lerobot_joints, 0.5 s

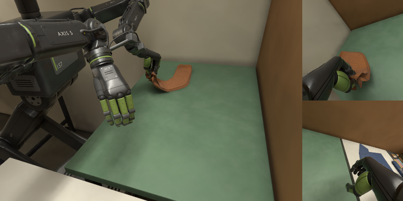R joints 121 49 -112 132 76 -104 128, 398 -248 951, 3 -3 -100, 62 -78 4, 36, tips 15 21 124, 21 72 125, 4 72 125, -13 73 121, -28 75 109. L joints 107 30 -110 128 68 -101 138, 407 143 879, 2 2 -100, -75 -66 -3, 0, tips 15 -33 124, 21 -47 125, 4 -46 125, -12 -47 122, -28 -49 110. Torso joints 327. Base. Camera 569 -652 1271, -19 82 -55, 98 18 -7
{"right_j1.pos": 121.5, "right_j2.pos": 48.9, "right_j3.pos": -112.0, "right_j4.pos": 132.2, "right_j5.pos": 76.1, "right_j6.pos": -103.9, "right_j7.pos": 128.5, "right_grip.pos": 38, "right_thumb_x.pos": 14.9, "right_thumb_y.pos": 21.0, "right_thumb_z.pos": 124.1, "right_index_x.pos": 20.7, "right_index_y.pos": 72.0, "right_index_z.pos": 125.0, "right_middle_x.pos": 4.1, "right_middle_y.pos": 72.3, "right_middle_z.pos": 125.3, "right_ring_x.pos": -12.5, "right_ring_y.pos": 72.8, "right_ring_z.pos": 121.4, "right_little_x.pos": -27.9, "right_little_y.pos": 74.8, "right_little_z.pos": 109.0, "left_j1.pos": 106.9, "left_j2.pos": 29.7, "left_j3.pos": -110.4, "left_j4.pos": 127.5, "left_j5.pos": 68.4, "left_j6.pos": -100.8, "left_j7.pos": 137.6, "left_grip.pos": 0, "left_thumb_x.pos": 14.6, "left_thumb_y.pos": -33.4, "left_thumb_z.pos": 123.6, "left_index_x.pos": 21.2, "left_index_y.pos": -47.1, "left_index_z.pos": 124.6, "left_middle_x.pos": 3.7, "left_middle_y.pos": -46.0, "left_middle_z.pos": 125.0, "left_ring_x.pos": -12.4, "left_ring_y.pos": -46.9, "left_ring_z.pos": 121.6, "left_little_x.pos": -27.9, "left_little_y.pos": -48.7, "left_little_z.pos": 109.5, "t1.pos": 326.9, "forward.pos": 0.0, "left.pos": 0.0, "turn_left.pos": 0.0}

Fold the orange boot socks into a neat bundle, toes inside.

{"right_j1.pos": 121.4, "right_j2.pos": 48.9, "right_j3.pos": -112.0, "right_j4.pos": 132.2, "right_j5.pos": 76.0, "right_j6.pos": -103.8, "right_j7.pos": 128.5, "right_grip.pos": 38, "right_thumb_x.pos": 14.9, "right_thumb_y.pos": 20.9, "right_thumb_z.pos": 124.0, "right_index_x.pos": 20.6, "right_index_y.pos": 72.0, "right_index_z.pos": 125.1, "right_middle_x.pos": 4.1, "right_middle_y.pos": 72.3, "right_middle_z.pos": 126.1, "right_ring_x.pos": -12.5, "right_ring_y.pos": 73.5, "right_ring_z.pos": 121.4, "right_little_x.pos": -27.8, "right_little_y.pos": 75.2, "right_little_z.pos": 109.8, "left_j1.pos": 114.7, "left_j2.pos": 36.1, "left_j3.pos": -112.6, "left_j4.pos": 117.6, "left_j5.pos": 75.4, "left_j6.pos": -101.2, "left_j7.pos": 132.3, "left_grip.pos": 0, "left_thumb_x.pos": 20.6, "left_thumb_y.pos": -71.4, "left_thumb_z.pos": 104.5, "left_index_x.pos": 18.0, "left_index_y.pos": -25.7, "left_index_z.pos": 113.4, "left_middle_x.pos": 5.3, "left_middle_y.pos": -36.4, "left_middle_z.pos": 119.0, "left_ring_x.pos": -12.4, "left_ring_y.pos": -47.0, "left_ring_z.pos": 121.7, "left_little_x.pos": -27.9, "left_little_y.pos": -48.7, "left_little_z.pos": 109.5, "t1.pos": 327.4, "forward.pos": 0.2, "left.pos": -0.2, "turn_left.pos": 0.0}
